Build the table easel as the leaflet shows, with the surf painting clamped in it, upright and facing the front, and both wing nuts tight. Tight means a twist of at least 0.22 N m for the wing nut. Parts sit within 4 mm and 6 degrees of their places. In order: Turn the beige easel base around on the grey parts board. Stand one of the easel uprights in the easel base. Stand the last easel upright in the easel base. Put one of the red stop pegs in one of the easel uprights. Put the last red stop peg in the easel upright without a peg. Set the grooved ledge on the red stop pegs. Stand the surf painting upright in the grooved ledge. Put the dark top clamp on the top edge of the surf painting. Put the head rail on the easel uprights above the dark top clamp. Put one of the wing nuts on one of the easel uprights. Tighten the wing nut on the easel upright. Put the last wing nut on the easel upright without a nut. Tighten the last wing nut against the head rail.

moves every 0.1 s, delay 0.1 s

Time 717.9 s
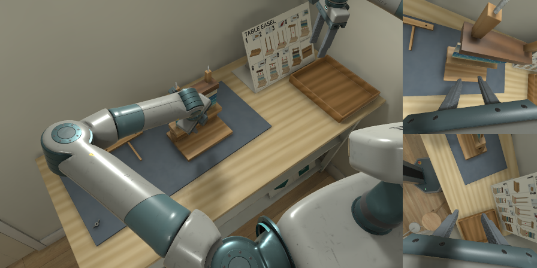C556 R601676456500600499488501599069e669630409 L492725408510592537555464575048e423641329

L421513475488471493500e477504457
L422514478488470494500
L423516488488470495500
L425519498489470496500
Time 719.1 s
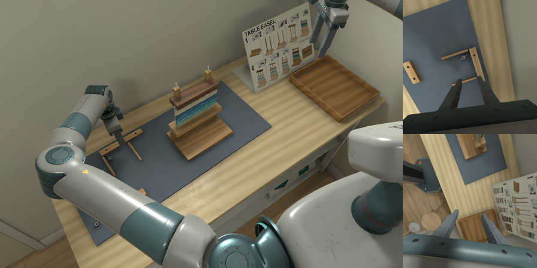C556 R601676456500600500488500599069e669630409 L414747410502600504452497588048e420653325

L479526508498491501500
L491522504499495501500
L497516501
hold
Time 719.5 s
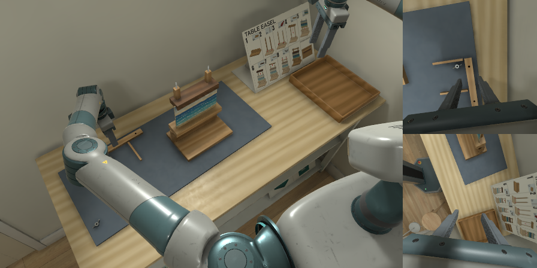C556 R601676456500600500488500599069e669630409 L405756413501600500440501580048e427661335

L501503499
hold
hold
hold
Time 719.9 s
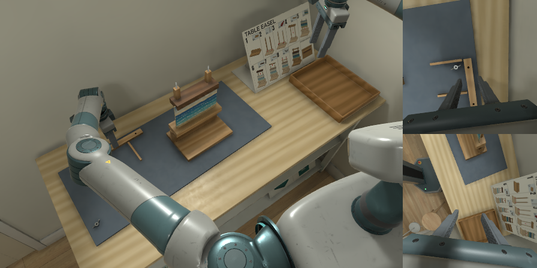C556 R601676456500600500488500599069e669630409 L404758414500600500440501580048e428663336

hold
hold
L502498498
L503498498
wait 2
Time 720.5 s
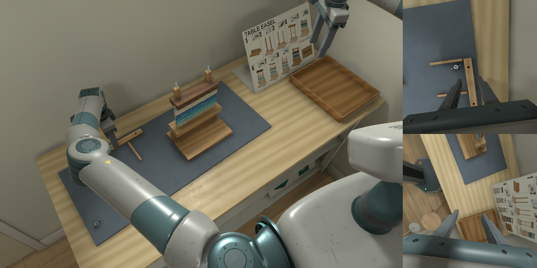C556 R601676456500600499488501599069e669630409 L405758414500600500440500580048e428663336

hold
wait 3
L500505499501501501500
L500511500
L500516500
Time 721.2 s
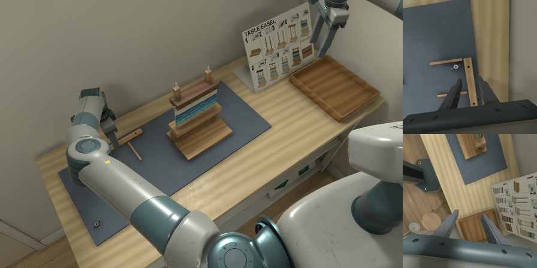C556 R601676456500600500488500599069e669630409 L405759414500600500440500580048e428663336

L501517500
L501517499
L501515498
L501510499
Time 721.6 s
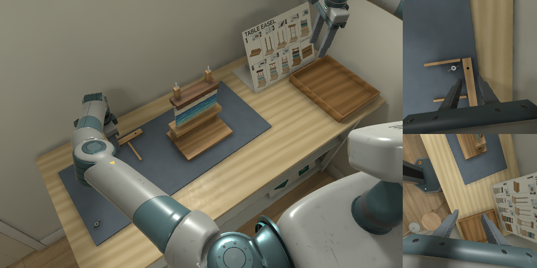C556 R601676456500600500488501599069e669630409 L405765414500600500440500580048e430667337

L501506499
hold
hold
hold
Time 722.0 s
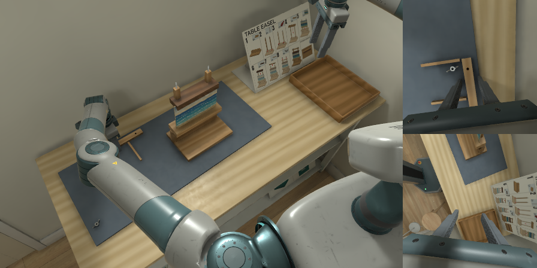C556 R601676456500600500488500599069e669630409 L405768414500600500440499580048e431669338

L500499498500500500460
L500499498500500500460
L501499499500500500462
L501499499
hold
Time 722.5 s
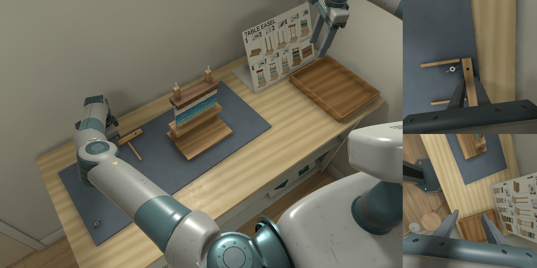C556 R601676456500600500488500599069e669630409 L405768414500600500440500580025e431669338

hold
L500495498
L501489498
L501479498
L502469499
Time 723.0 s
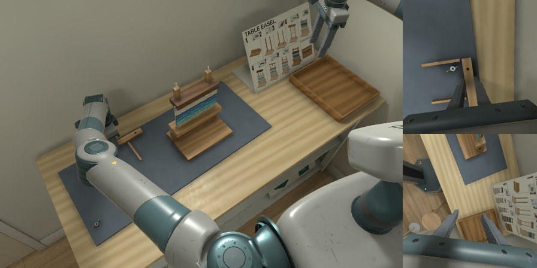C556 R601676456500600499488501599069e669630409 L405766414499600500440499580025e431668338

L505457499
L509446500
L514435501
Re496500502 L518426501e494457496
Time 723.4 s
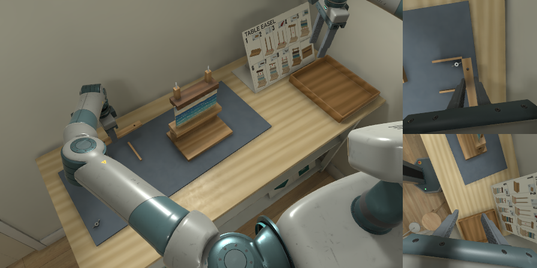C556 R601676456500600499488501599069e669630409 L407751415499600501440499580025e427660334

L521421502e497456498
L523420502e501456501
L523420502
L523420502499501499500
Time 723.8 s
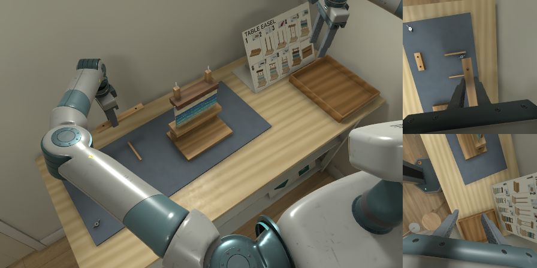C556 R601676456500600500488500599069e669629409 L414724416499600501440499580025e424643331

L523419503
L523420503
L526423503
L530430504
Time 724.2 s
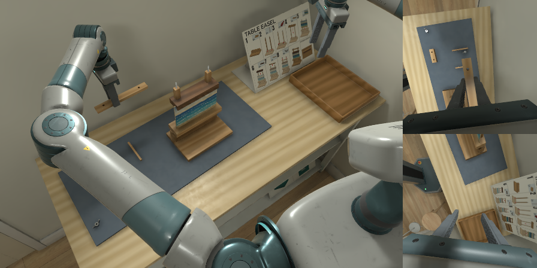C556 R601676456500600499488501599069e669630409 L422696417500600501441499581025e425629331

L540444506e520471514
L551459508e522475517
L564476510
L574488511
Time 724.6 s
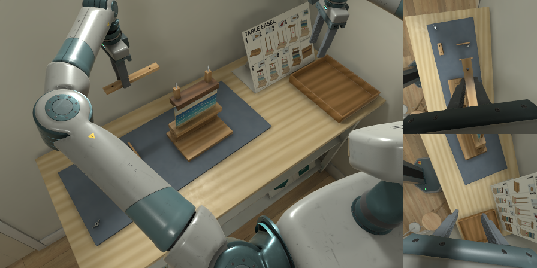C556 R601676456500600500488500599069e669630409 L437677420500600500441500581025e431618334

L579496512
L581499513
L581499513
L580500513e539494532
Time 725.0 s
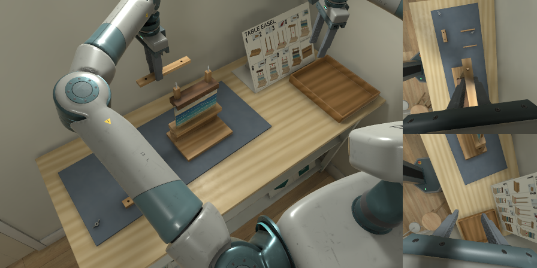C556 R601676456500600499488501599069e669630409 L464675425499600500441500581025e439614342

L574501512
L564504509
L544509506
L525514502
